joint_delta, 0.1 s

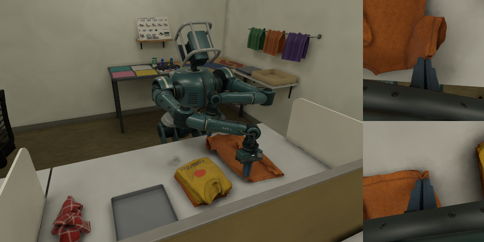R joints 89 7 -97 60 83 -84 61, 583 -47 34, 13 -10 -99, -13 -99 9, 2. L joints 88 9 -86 118 -90 90 97, 280 -45 91, -2 -7 -100, -19 -98 7, 2. Torso joints 259. Base. Camera 1126 -671 706, -78 42 -46, 47 88 0

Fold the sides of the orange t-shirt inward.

R505472495466501478491498 L500562526538517495477501 B500500500
